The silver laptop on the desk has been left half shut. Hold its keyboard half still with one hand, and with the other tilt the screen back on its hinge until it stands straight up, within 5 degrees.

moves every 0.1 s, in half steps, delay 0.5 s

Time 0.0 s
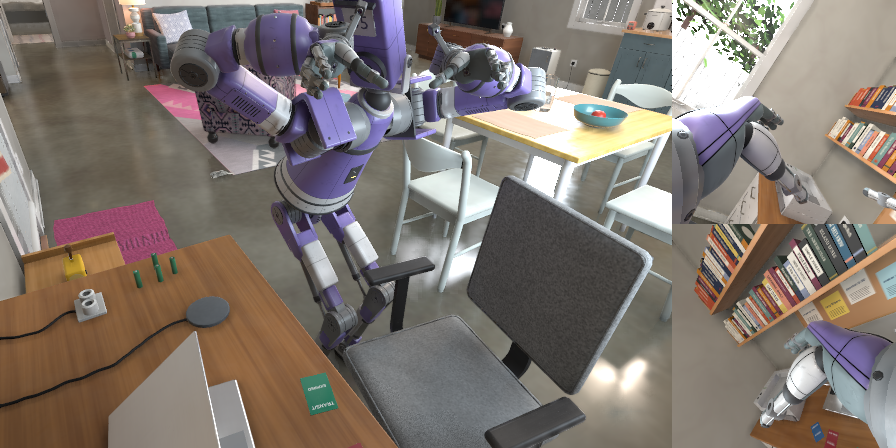C530 R507535423554526420422481441096t515488623i521606624m504606625r487607622e429542485 L559540455452519414422535552096t515512623i521394624m504394625r487393622e626565540

hold
Lt507496501i500497499m500499500
Lt537474501i501491496m500491499r500496499
Lt558443487i503475486m500478495r499487495
Lt552417467i505469479m500461482r497472485
Lt512410453i505469475m500464479r495469480
Lt487436463m501480487
Lt479467481i501494493m501490492r498488488
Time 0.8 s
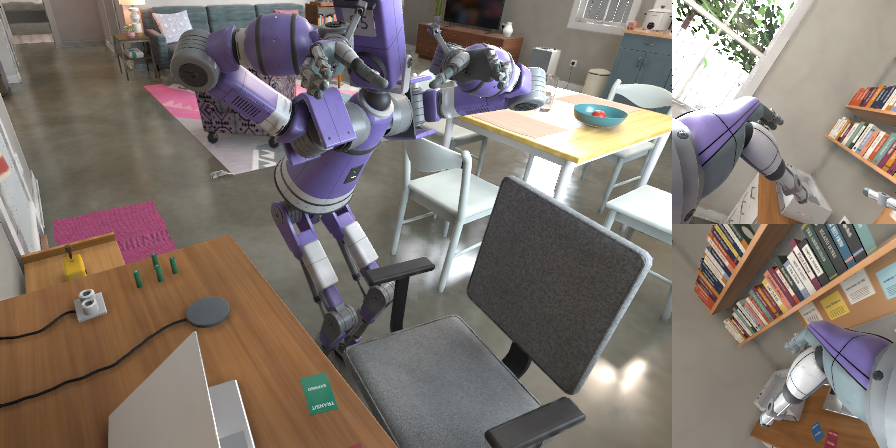C530 R507535423554526420422481441096t515488623i521606624m504606625r487607622e429542485 L559540455452519414422535552096t516511623i521394624m504394625r487393622e626565540

Lt487489495m500496496
Lt492495498i500499499
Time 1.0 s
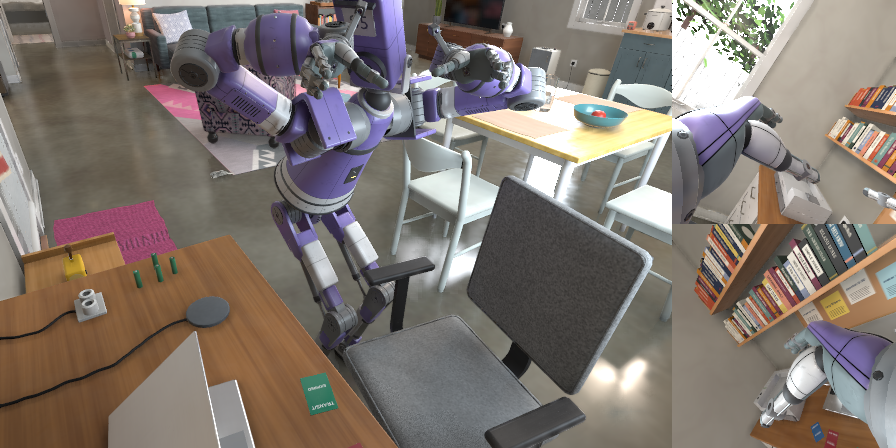C530 R507535423554526420422481441096t515488623i521606624m504606625r487607622e429542485 L559540455452519414422535552090t550490624i522386621m504384624r487389620e626565540

R497504497501502502500t500506501i500494501m500494500r500494500 L499506498502502499500i500500499m500498497r500499499
R495510494503504503500t500511501i500489501m500488500r500488500 L495514494503504495500t497498499m500497497
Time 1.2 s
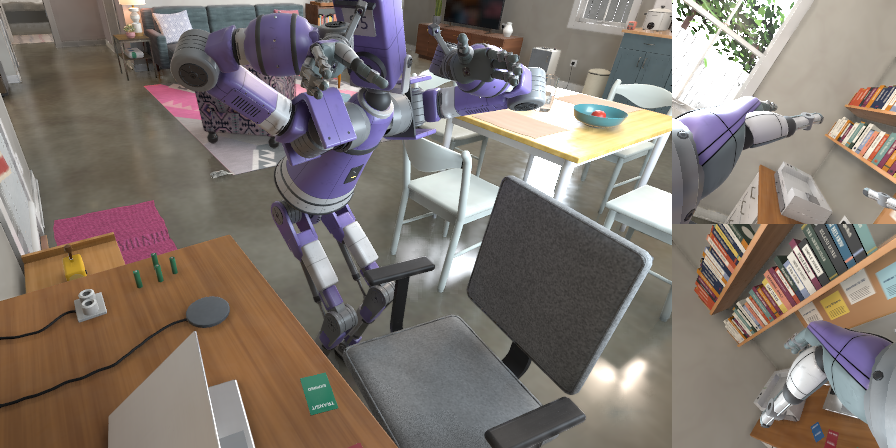C530 R507535423554526420422481441096t515488623i521606624m504606625r487607622e429542485 L559540455452519414422535552057t581432595i526363605m504357611r485367609e626565540

R490524485506506508500t500511501i500488501m500488500r500488500 L488530489508506491500i500499498
R484540475509510513500t500512500i500488500m500488500r500488500 L481546484511512485500m500497497
